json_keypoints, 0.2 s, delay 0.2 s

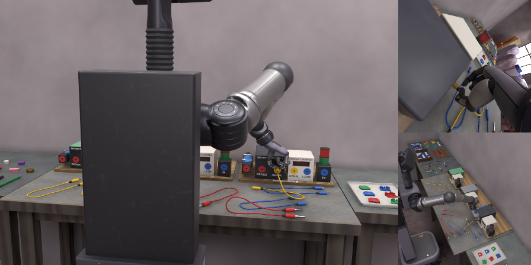R 548 -315 60, -2 0 -100, 8 -100 0, 0, tips 15 30 90, 16 48 91, 5 36 59, -9 35 52. Base. Camera -902 -233 469, 97 14 -19, 14 -99 1
{"arm": {"points": [550.9, -315.5, 179.8, 547.5, -305.2, 59.8, 549.1, -325.2, 59.8], "thumb": [14.7, 29.8, 89.8], "index": [15.5, 47.8, 90.6], "middle": [5.4, 36.0, 58.7], "ring": [-8.8, 34.9, 52.1]}, "base": [0.0, 0.0, 0.000]}

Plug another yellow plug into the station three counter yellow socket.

{"arm": {"points": [529.8, -294.7, 207.6, 509.2, -277.0, 89.9, 528.8, -296.0, 86.8], "thumb": [14.9, 25.4, 90.4], "index": [15.0, 54.3, 91.3], "middle": [5.4, 36.3, 62.2], "ring": [-8.8, 33.6, 54.8]}, "base": [0.1, 0.0, 0.000]}
